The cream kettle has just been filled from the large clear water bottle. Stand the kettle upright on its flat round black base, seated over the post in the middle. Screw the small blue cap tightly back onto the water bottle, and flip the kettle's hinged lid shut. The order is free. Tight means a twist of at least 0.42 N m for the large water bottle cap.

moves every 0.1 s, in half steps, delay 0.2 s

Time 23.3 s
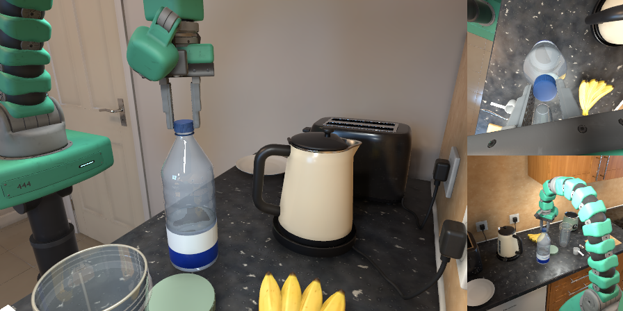C519 R477525371501600499600499507033e431433400

R497512500501518504500
R496514501501530501500
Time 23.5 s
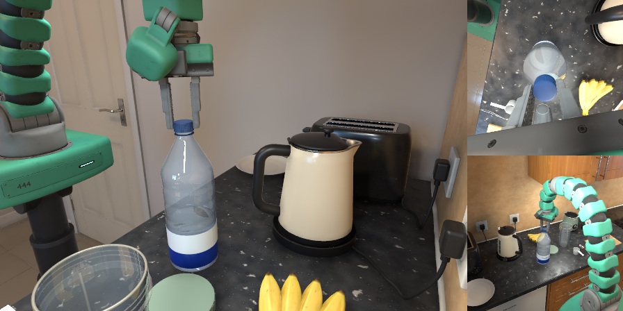C519 R477525371501600499600499506033e430433400

R496516501501536501500
R497518500501544504500
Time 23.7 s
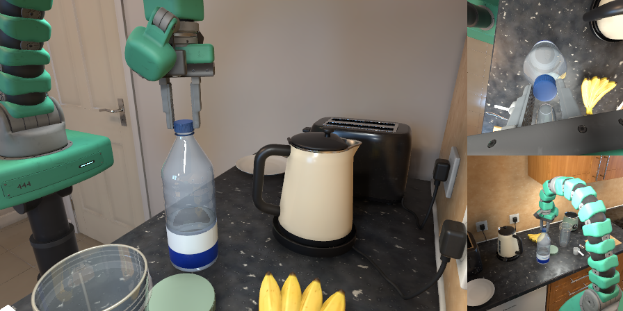C519 R477525371501600499600499497033e431433400

R499518501501568504500
R496518501503592503500
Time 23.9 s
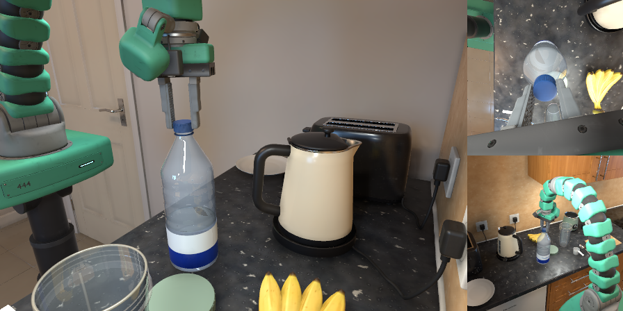C519 R477525371501600499598498483033e431433400

R494518500503604503500
R497518500503604503500
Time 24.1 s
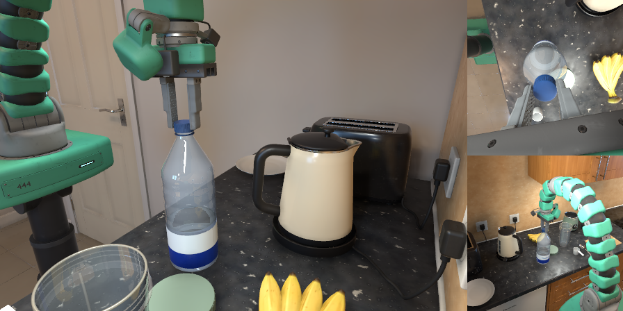C519 R477525371501600499589499455033e432433402

R500518503501594501500
R500518503501580501500
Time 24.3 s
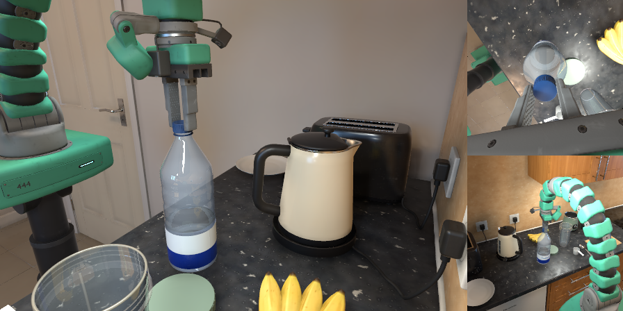C519 R476525371501600499565499424033e432433403

R499518501501562501500
R500520500501548501500
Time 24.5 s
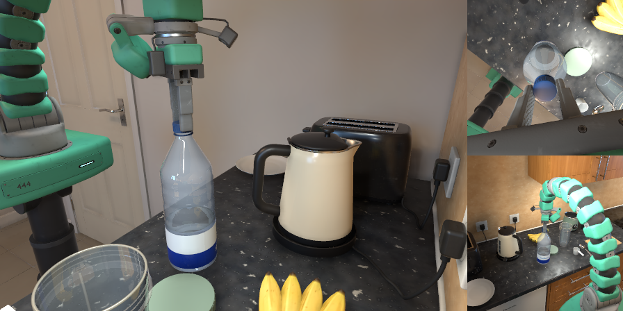C519 R476525371501600499536499407033e433434404

R500520500501544501500
R500522500501540501500
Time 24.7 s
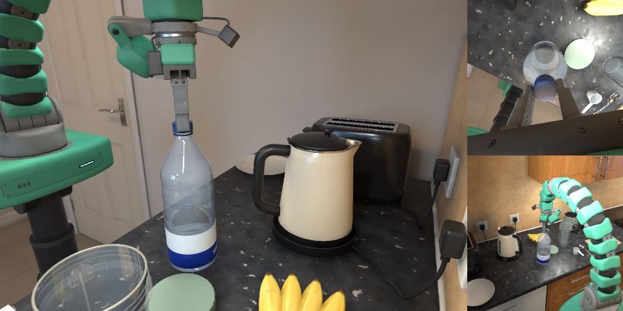C519 R476525371501600499517499401033e434434405

R499522501501534501500
R500522500501528501500
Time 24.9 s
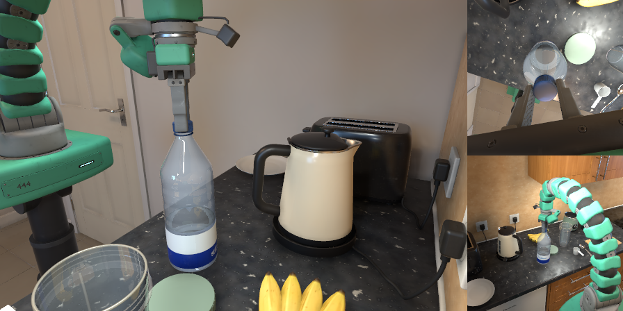C519 R476525371500600499502499400033e434435405

R500522500501518501500
hold
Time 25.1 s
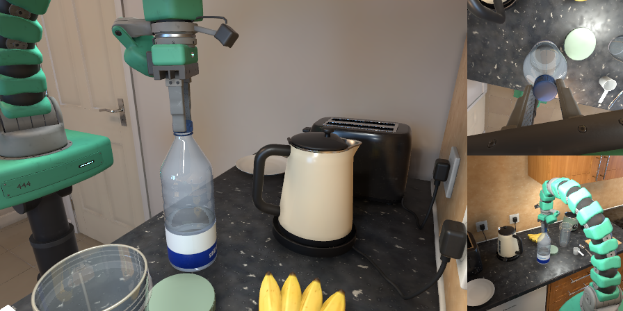C519 R476525371500600499491500400033e434435406

hold
R499512501501502501500
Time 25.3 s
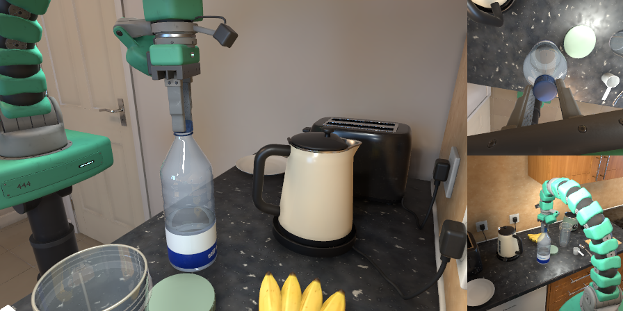C519 R476525371501600500487500401033e434435405

R499504501501500501528
R499502501
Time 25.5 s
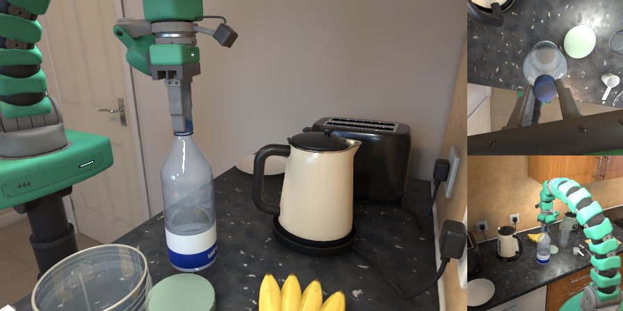C519 R476525371500600500487500401033e434435405

hold
hold
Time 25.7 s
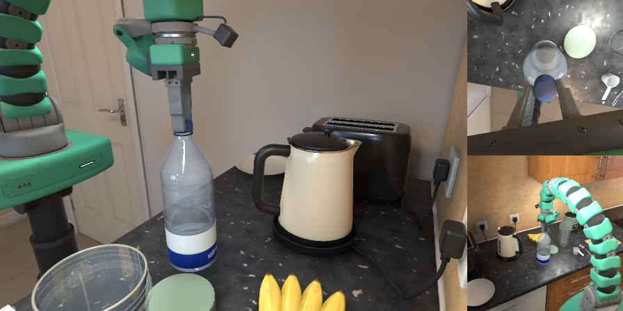C519 R476525371500600500488500401033e434435406

R501494501
R500486500
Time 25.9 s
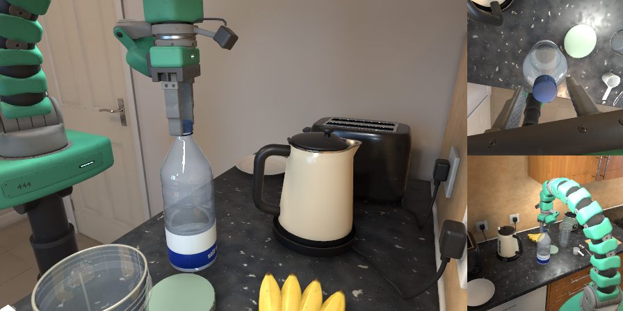C519 R476526371500600500487500401061e434435405

R499478501
R496460504499500499500
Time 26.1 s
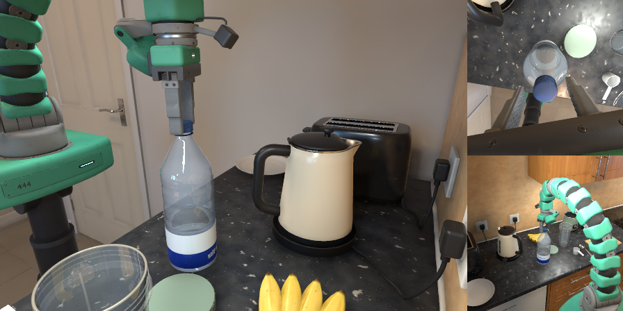C519 R476525371500600500487500401061e434435405

R490446507497500497509
R473444515494500489500
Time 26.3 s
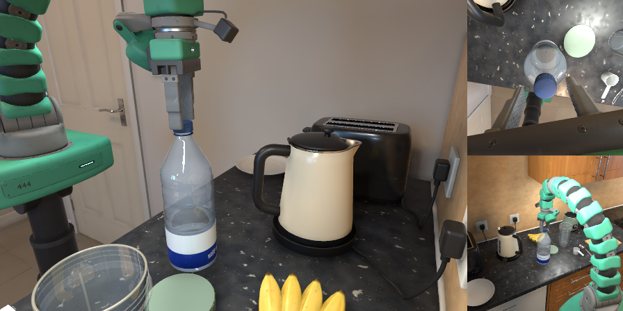C519 R476522371500600500487500401061e434434406

R459450524489500480517e426450554
R450458532486500480500e418454565
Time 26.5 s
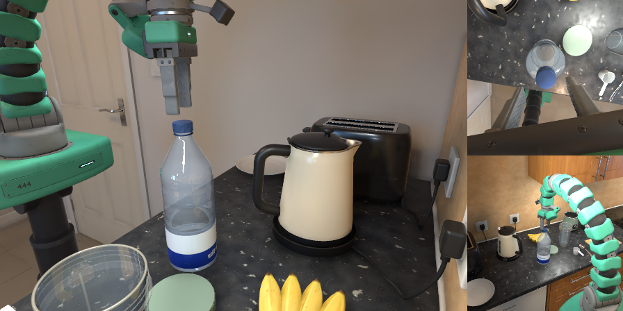C519 R475516372502600498487499401070e431431408

R452464531487500482500
R465472521489500486500
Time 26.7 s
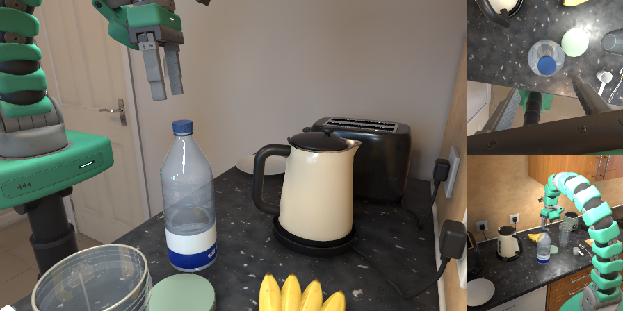C519 R471512374509599495487496401078e423425414

R479480513493500490500
hold
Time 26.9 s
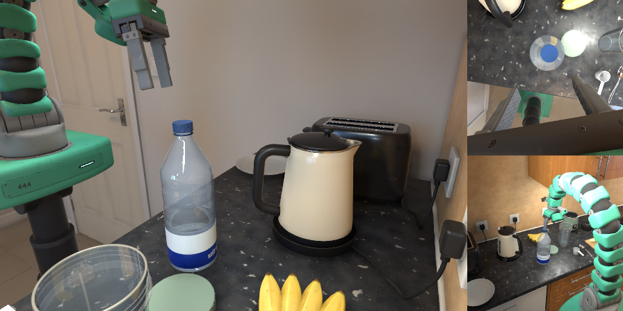C519 R465508378519598489486492401078e413421420

R499496499500500500503
hold
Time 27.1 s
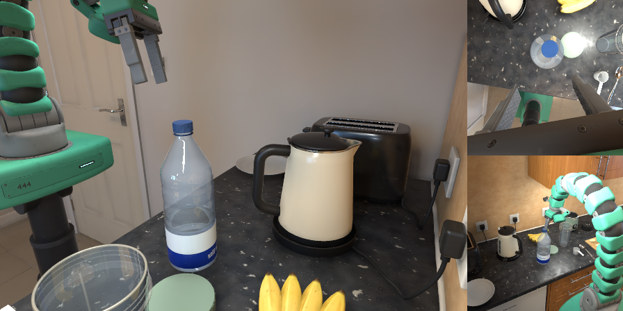C519 R463507379522597487486490401078e408419424

hold
hold
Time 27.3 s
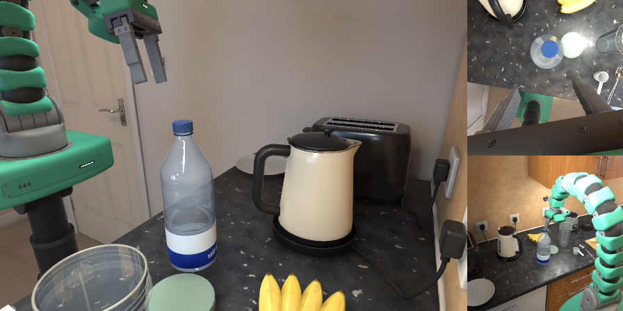C519 R463507379521597487486490401078e408419424

hold
hold
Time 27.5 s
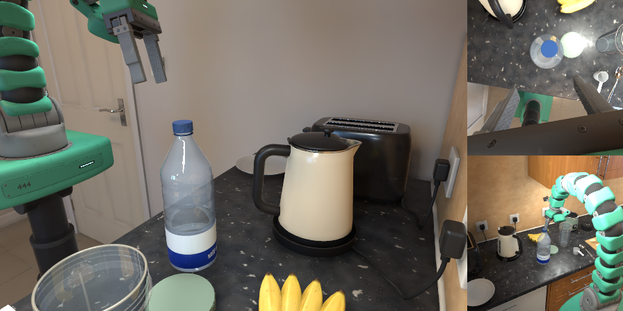C519 R463507379521597487486490401081e408419424

hold
hold
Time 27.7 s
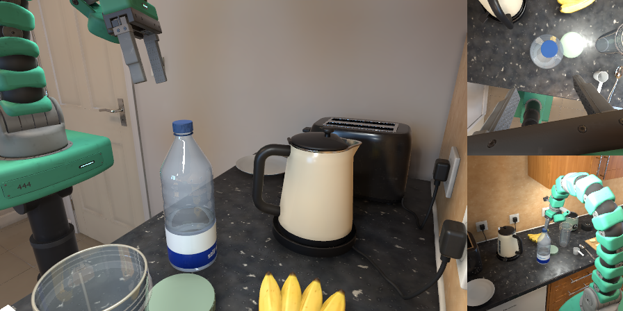C519 R463507379521597487486490401081e408419424

hold
hold
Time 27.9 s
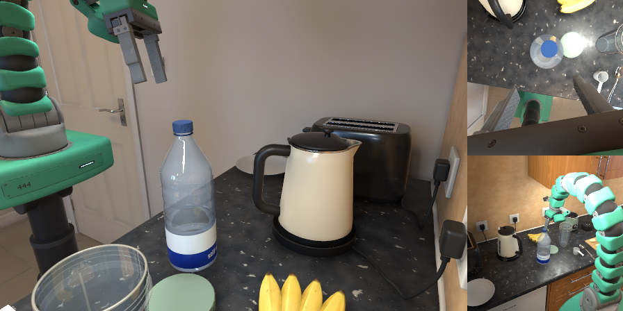C519 R463507379521597487486490401081e408419424

hold
R499498501
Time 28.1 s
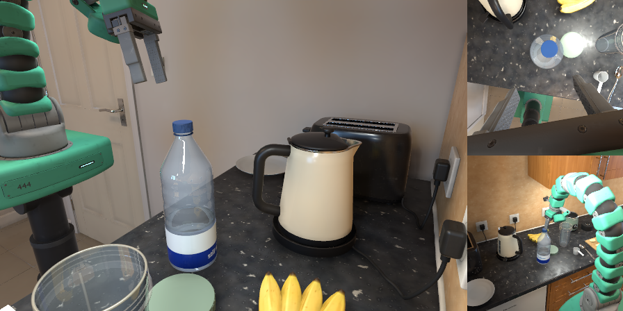C519 R463507379521597487486490401081e408419424

done
